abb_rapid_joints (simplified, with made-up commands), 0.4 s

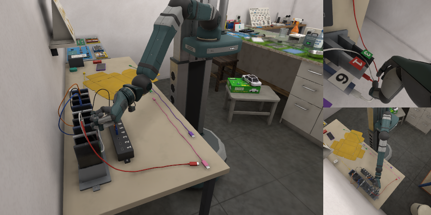R joints 57 71 67 -40 -84, 487 -709 193, -7 -98 -18, 100 -7 0, 7, tips 18 31 106, 18 62 108, 6 43 74. Torso joints 685. Base. Camera 1051 -694 556, -79 33 -51, 38 92 0
MoveAbsJ [56.7,70.7,67.3,-39.9,-83.7], v10, fine, tool0;
g_MoveTo 6.5;
Set_thumb [17.6,31.5,106.4];
Set_index [17.8,62.5,107.8];
Set_middle [5.8,43.4,74.5];
Set_torso [685.2];
Set_base [0.0,0.0,0.0];

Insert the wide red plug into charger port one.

MoveAbsJ [52.7,59.2,87.0,-40.1,-66.0], v300, fine, tool0;
Set_thumb [17.3,31.1,106.5];
Set_index [18.0,62.5,107.5];
Set_middle [5.7,43.6,74.7];
Set_base [0.1,0.0,0.0];
